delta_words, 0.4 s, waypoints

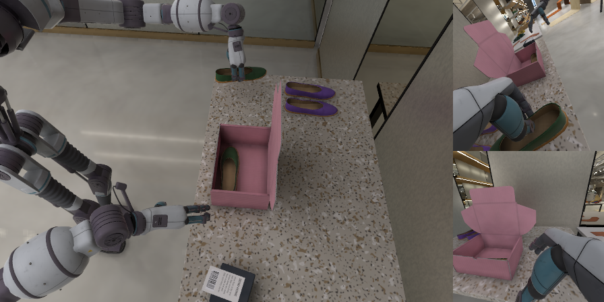R -134 931 416, 22 80 55, 97 -14 -20, 119, tips 21 -14 152, 30 130 154, 6 130 154. L 35 975 1055, 0 100 2, -25 -2 97, 6, tips 21 -42 152, 29 -67 154, 5 -69 154. Base. Camera 1107, 0 83 56, 100 0 0

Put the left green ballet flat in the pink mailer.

R right 0t500500500i500500500m500500500 L left 10 up 37 near 154 tipnear 1 ccw 24 close 6t503477492i500518492m501508496 B500500500
